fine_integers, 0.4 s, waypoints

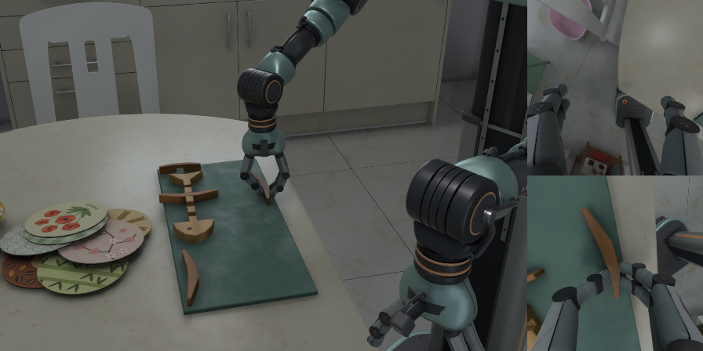R 215 -381 33, -4 3 -100, -76 65 5, 9, tips 0 -14 145, 12 13 147, -12 12 146. L 544 237 182, 0 0 -100, 0 -100 0, 126, tips 0 75 145, 12 -74 147, -12 -74 147. Base. Camera 1083 527 773, -60 -63 -49, -72 69 0
21490,-38141,3325,13108,-28279,-724,874,0,-1362,14487,1152,1257,14665,-1151,1187,14627,54444,23729,18188,-31399,0,34,12610,0,7514,14544,1152,-7409,14653,-1152,-7409,14653,0,0,0

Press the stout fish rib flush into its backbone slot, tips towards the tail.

21909,-38240,5962,12614,-28509,-741,0,0,11,13886,1151,105,14210,-1152,277,14284,54422,23741,18192,-31400,0,15,12610,0,7516,14543,1151,-7410,14652,-1152,-7410,14652,-6,5,1
